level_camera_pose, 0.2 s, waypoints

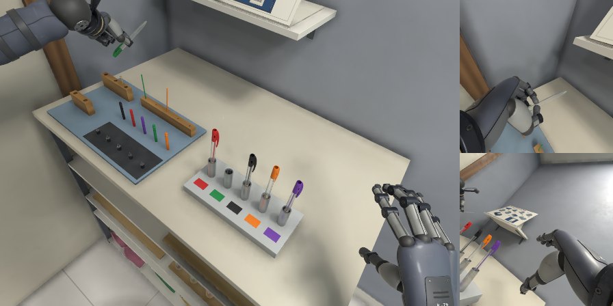R 256 372 215, -7 43 90, -3 -90 43, 96, tips 15 -12 123, 21 106 124, 4 106 125, -13 107 122, -28 104 102. L -251 366 753, 52 76 39, 58 2 -81, 0, tips 17 -36 106, 20 -53 108, 6 -44 65, -10 -42 57, -22 -42 52. Base. Camera 553, 6 72 69, 100 -8 0
R564593304493543590497410543096t500500500i500500500m500500500r500500500l500500500 L437592438552576539558502419000t500500500i500500500m500500500r500500500l500500500 B500500500

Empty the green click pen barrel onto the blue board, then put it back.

L440591437541586530558501419000t501496498i501504498
